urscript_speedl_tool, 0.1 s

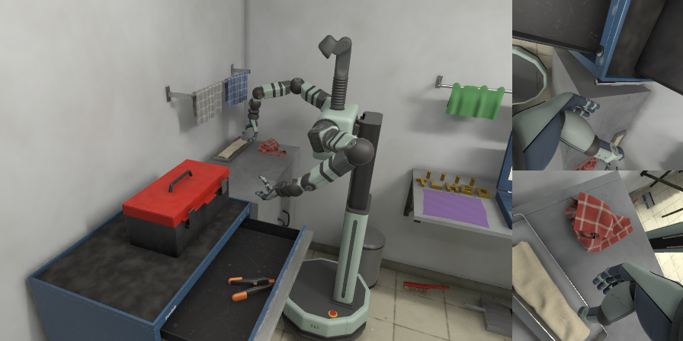R -43 720 1955, -66 74 11, 71 66 -24, 43, tips 12 12 104, 18 67 105, 3 67 106, -10 68 102. L 26 709 1309, -65 -17 74, 11 -99 -13, 74, tips 13 3 104, 17 -82 106, 4 -85 105, -10 -86 102. Base. Camera 1734, 1 44 90, 100 -2 0

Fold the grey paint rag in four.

speedl(in_tool([-0.094, -0.010, -0.052, 0.55, -0.26, -0.10]), a=5) # right
rq_move(97) # right
set_thumb([0.000, 0.000, 0.000]) # right
set_index([0.000, 0.000, 0.000]) # right
set_middle([0.000, 0.000, 0.000]) # right
set_ring([0.000, 0.000, 0.000]) # right
speedl(in_tool([0.019, -0.013, 0.139, 0.01, 0.14, 0.02]), a=5) # left
rq_move(76) # left
set_thumb([0.000, -0.035, -0.004]) # left
set_index([-0.003, 0.017, -0.002]) # left
set_middle([0.000, 0.037, 0.000]) # left
set_ring([0.000, 0.029, 0.000]) # left
set_base([0.000, 0.000, 0.00])
